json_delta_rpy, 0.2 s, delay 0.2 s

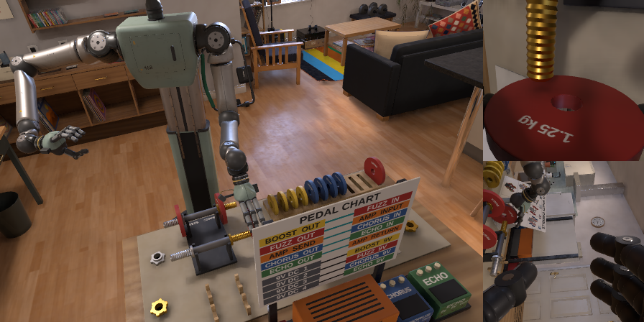R 442 -276 369, 19 98 4, -1 -4 100, 45, tips 0 -32 145, 23 31 146, 0 31 146, -23 31 147. L 630 334 108, 54 18 -82, -78 -27 -57, 115, tips 0 70 145, 23 -77 145, 0 -63 148, -23 -79 144. Base. Camera 1453 372 980, -81 -5 -59, -1 100 -8

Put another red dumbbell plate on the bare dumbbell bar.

{"right": {"position": {"x": -0.7, "y": 0.5, "z": 0.4}}, "left": {"position": {"x": 1.9, "y": 0.5, "z": -1.0}, "grip": 0.79, "middle": {"middle_x": 0.0, "middle_y": -0.8, "middle_z": 1.2}}}
